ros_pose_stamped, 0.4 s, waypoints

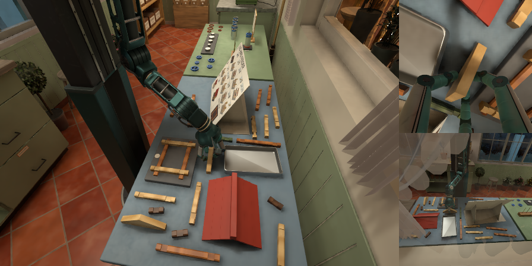R 323 -104 31, 3 -1 -100, -100 1 -3, 27, tips 0 -25 152, 17 10 152, -18 11 151. Base. Camera 385 -600 666, -14 69 -71, 99 17 -3
pose: {position: {x: 0.3232, y: -0.1037, z: 0.0309}, orientation: {x: -0.703, y: 0.711, z: -0.012, w: 0.008}}
gripper: {position: 0.0274}
thumb: {thumb_x: 0.0000, thumb_y: -0.0250, thumb_z: 0.1521}
index: {index_x: 0.0172, index_y: 0.0099, index_z: 0.1520}
middle: {middle_x: -0.0184, middle_y: 0.0106, middle_z: 0.1514}
base: {forward: 0.0000, left: 0.0000, turn_left: 0.000}

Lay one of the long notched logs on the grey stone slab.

pose: {position: {x: 0.3186, y: -0.0964, z: 0.0889}, orientation: {x: -0.719, y: 0.695, z: 0.015, w: 0.001}}
gripper: {position: 0.0435}
thumb: {thumb_x: 0.0000, thumb_y: -0.0298, thumb_z: 0.1523}
index: {index_x: 0.0262, index_y: 0.0149, index_z: 0.1520}
middle: {middle_x: -0.0259, middle_y: 0.0149, middle_z: 0.1524}
